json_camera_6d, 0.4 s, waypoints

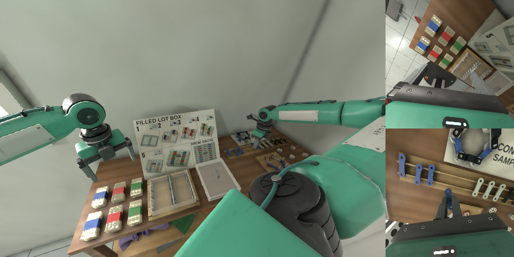R 371 95 751, 0 81 58, 75 -39 54, 12. L -260 127 430, 0 82 58, 73 -40 56, 110. Base. Camera 588, 0 -82 -58
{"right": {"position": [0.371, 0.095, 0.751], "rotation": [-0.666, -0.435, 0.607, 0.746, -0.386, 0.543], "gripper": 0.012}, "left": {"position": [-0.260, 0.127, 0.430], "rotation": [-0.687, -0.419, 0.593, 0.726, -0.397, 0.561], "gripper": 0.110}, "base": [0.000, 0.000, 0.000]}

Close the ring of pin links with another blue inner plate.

{"right": {"position": [0.423, 0.113, 0.726], "rotation": [-0.994, -0.067, 0.087, 0.110, -0.574, 0.812], "gripper": 0.000}, "left": {"position": [-0.260, 0.127, 0.430], "rotation": [-0.688, -0.420, 0.593, 0.726, -0.397, 0.561], "gripper": 0.110}, "base": [0.000, 0.000, 0.000]}
